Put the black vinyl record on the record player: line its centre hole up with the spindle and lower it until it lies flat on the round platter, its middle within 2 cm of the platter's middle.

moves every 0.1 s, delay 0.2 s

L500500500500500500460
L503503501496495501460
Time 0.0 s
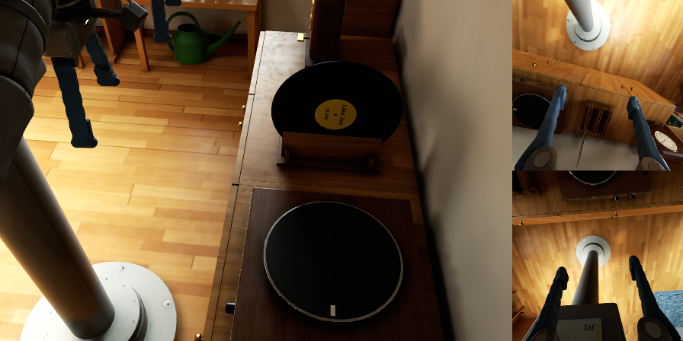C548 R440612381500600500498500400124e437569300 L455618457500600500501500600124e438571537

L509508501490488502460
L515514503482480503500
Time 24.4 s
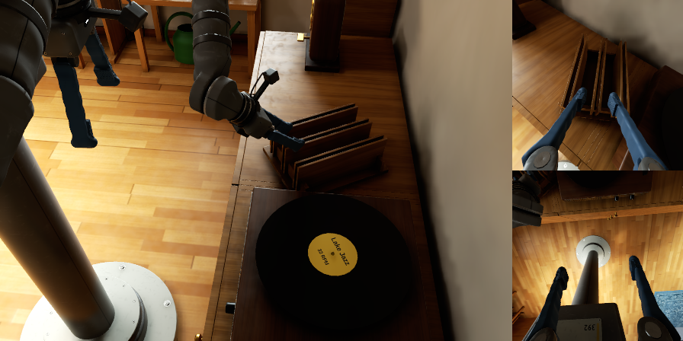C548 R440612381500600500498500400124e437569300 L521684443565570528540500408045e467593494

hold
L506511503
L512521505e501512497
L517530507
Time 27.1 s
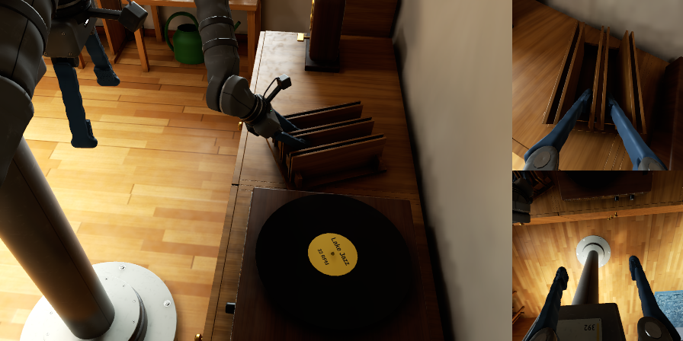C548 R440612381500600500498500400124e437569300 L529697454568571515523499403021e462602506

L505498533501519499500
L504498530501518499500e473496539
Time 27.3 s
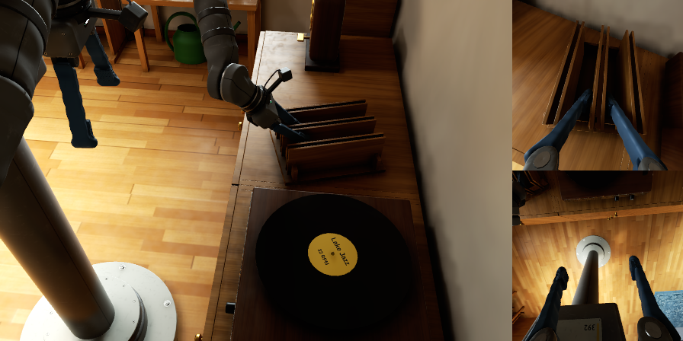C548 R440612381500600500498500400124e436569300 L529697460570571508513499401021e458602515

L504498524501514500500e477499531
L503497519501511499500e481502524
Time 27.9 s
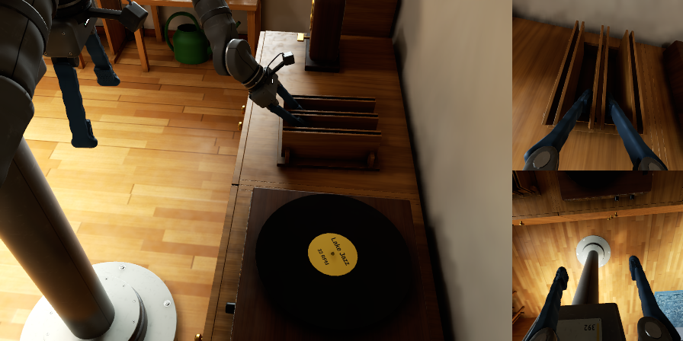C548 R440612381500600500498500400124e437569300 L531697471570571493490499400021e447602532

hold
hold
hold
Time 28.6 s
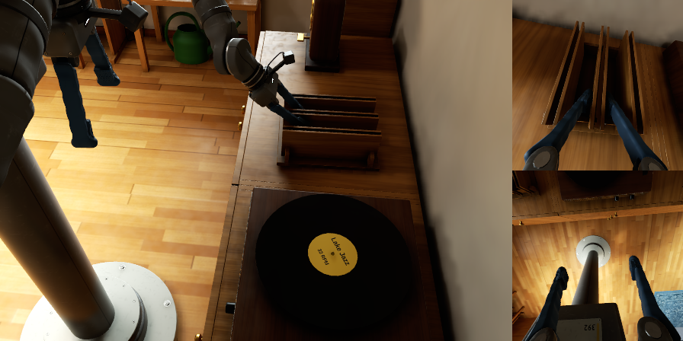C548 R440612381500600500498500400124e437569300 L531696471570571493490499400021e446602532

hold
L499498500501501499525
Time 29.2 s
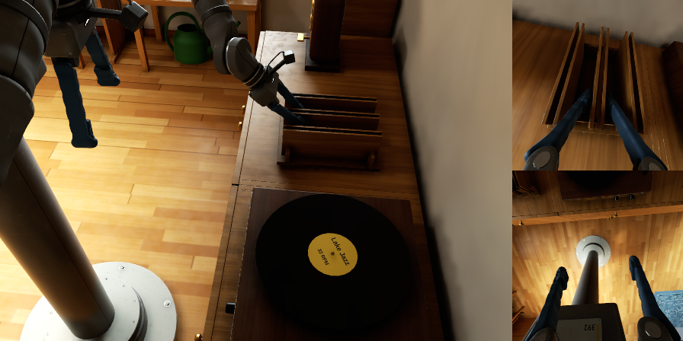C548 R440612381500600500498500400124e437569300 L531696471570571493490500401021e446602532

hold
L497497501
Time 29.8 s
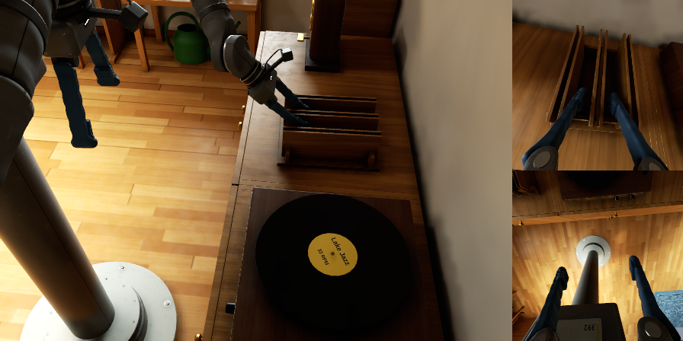C548 R440612381500600500498500400124e437569300 L530693471571570493489500401046e446601533

L462444504
L462446504
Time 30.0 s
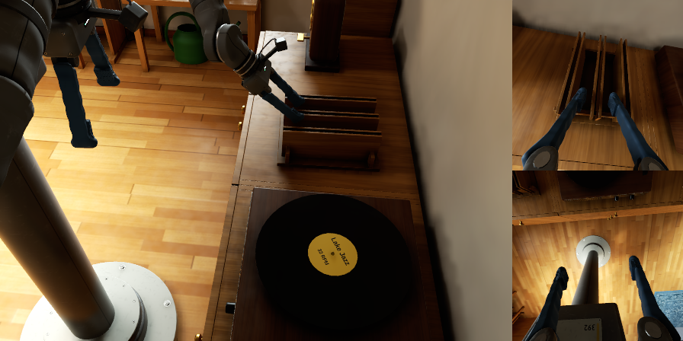C548 R440612381500600500498500400124e437569300 L525685472571570493489500401046e443598536

L465453504
L472464503
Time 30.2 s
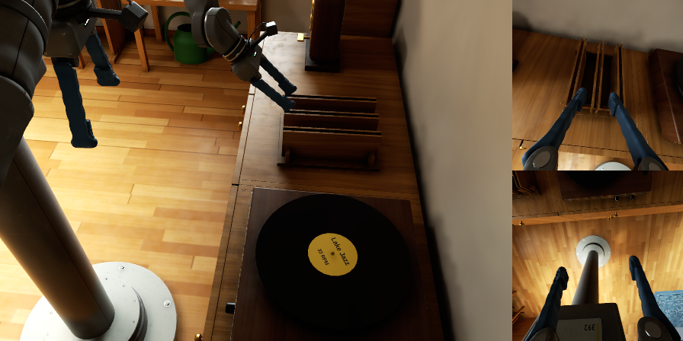C548 R440612381500600500498500400124e437569300 L519676472570571493489500401046e438593541

L483479502
hold
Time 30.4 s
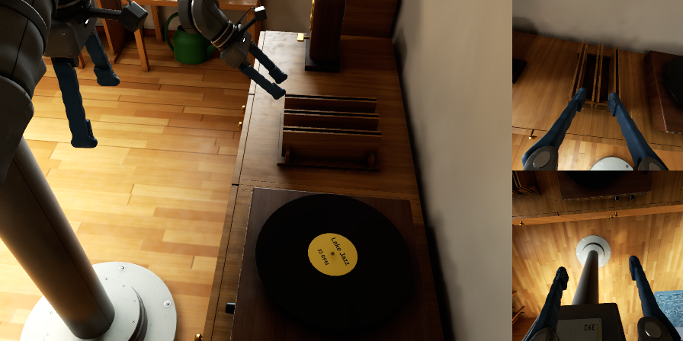C548 R440612381500600500498500400124e437569300 L513668473570571493489500401046e433590545

hold
hold
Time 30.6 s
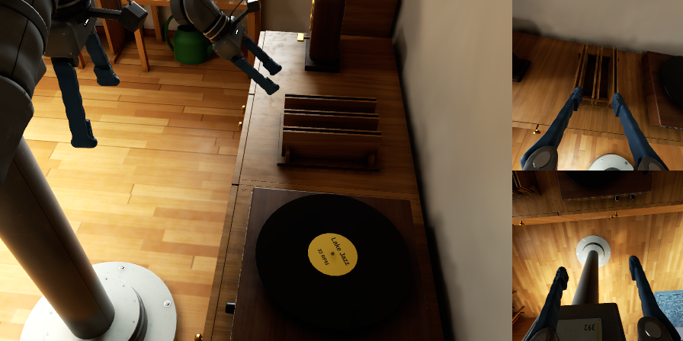C548 R440612381500600500498500400124e437569300 L510664473570571493489500401070e429589548

hold
L500500500
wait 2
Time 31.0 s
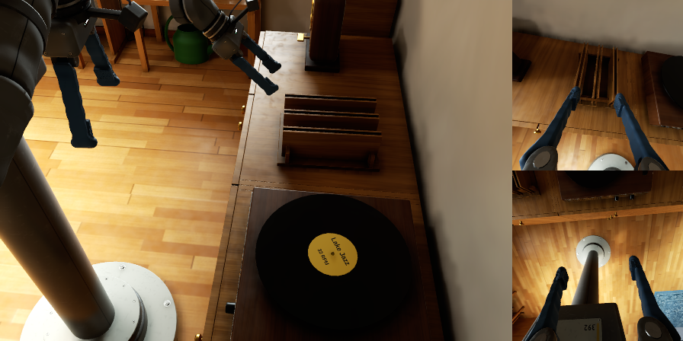C548 R440612381500600500498500400124e437569300 L510664473570571493489500401071e429589548

hold
hold
L500501500
L500502500
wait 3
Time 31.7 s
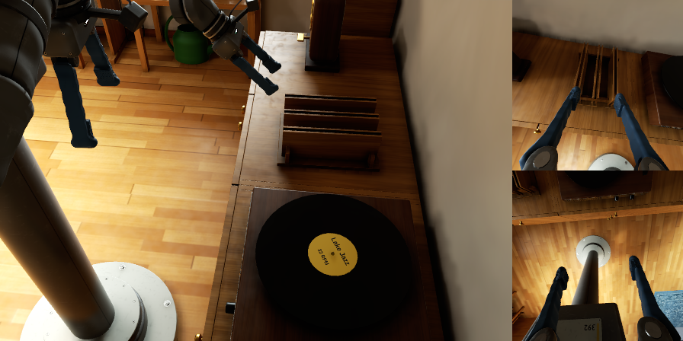C548 R440612381500600500498500400124e437569300 L510665473570571493489500401071e429589548

hold
hold
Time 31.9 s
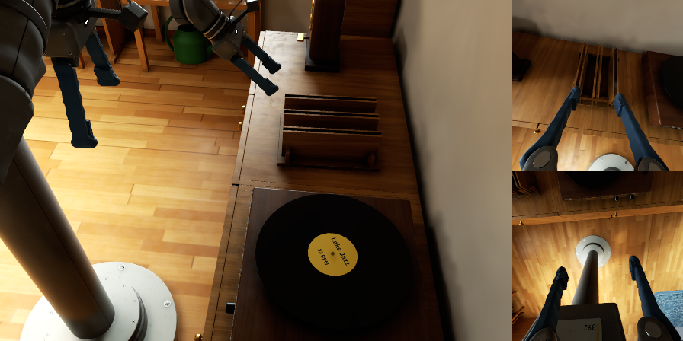C548 R440612381500600500498500400124e437569300 L510665473570571493489500401071e429589548

hold
hold
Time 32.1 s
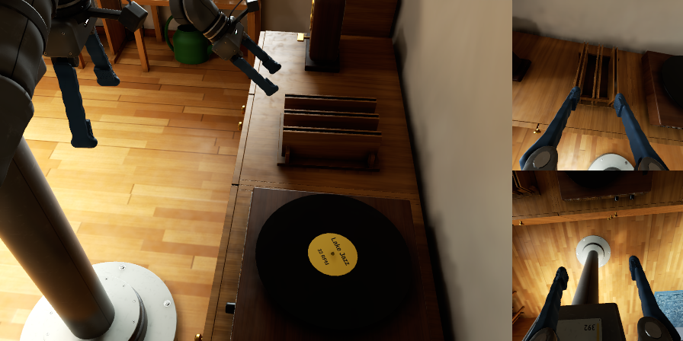C548 R440612381500600500498500400124e437569300 L510665473570571493489500401071e429589548

hold
hold
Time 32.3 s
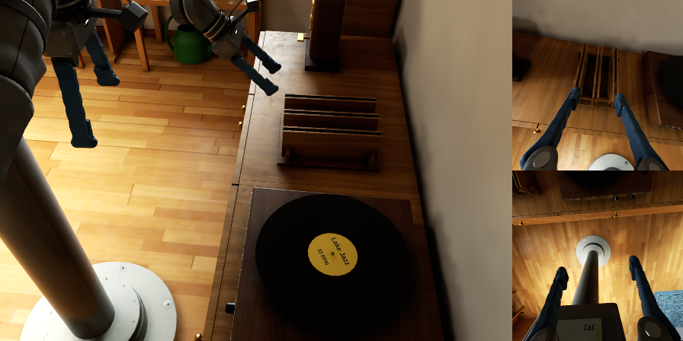C548 R440612381500600500498500400124e437569300 L510665473570571493489500401071e429589548

hold
hold
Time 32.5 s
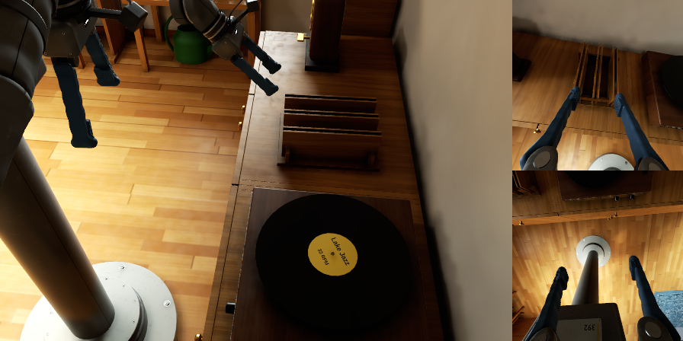C548 R440612381500600500498500400124e437569300 L510665473570571493489500401071e429589548

done
